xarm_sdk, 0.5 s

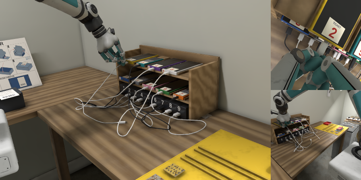R 657 234 176, 45 -13 -88, -22 -98 4, 4, tips 0 -4 142, -21 7 90, 5 10 147, 14 2 115, 9 -8 117. Base. Camera 165 -793 459, 45 83 -34, 86 -50 -7
arm.set_servo_cartesian([657.1, 234.2, 175.7, 177.7, -27.9, -11.4])
arm.set_gripper_position(20)
arm.move_thumb(0.0, -4.1, 142.5)
arm.move_index(-20.6, 6.8, 90.4)
arm.move_middle(5.2, 10.3, 146.8)
arm.move_ring(13.7, 2.5, 115.2)
arm.move_little(8.7, -7.9, 116.6)
base.move(0.0, 0.0, 0.0)

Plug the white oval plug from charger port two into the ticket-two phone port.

arm.set_servo_cartesian([659.3, 234.2, 176.1, 177.8, -28.1, -11.5])
arm.set_gripper_position(0)
arm.move_thumb(0.0, -0.3, 139.3)
arm.move_index(-20.1, 6.5, 92.7)
arm.move_middle(4.5, 3.1, 143.7)
arm.move_ring(12.8, -2.3, 111.2)
arm.move_little(11.1, -4.1, 112.1)
